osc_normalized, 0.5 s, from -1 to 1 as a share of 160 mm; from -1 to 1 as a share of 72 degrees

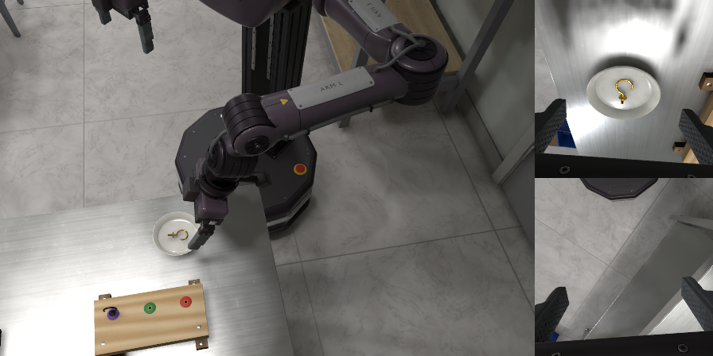R 376 -2 266, 0 0 -100, 0 100 0, 110. L 524 300 85, 27 -26 -93, 69 72 0, 110. Camera 809 665 946, -44 -31 -85, -63 77 5

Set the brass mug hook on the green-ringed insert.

[0.000, 0.000, 0.000, 0.000, 0.000, 0.000, -1.00, 0.033, -0.029, -0.053, -0.033, -0.042, 0.000, -0.27]
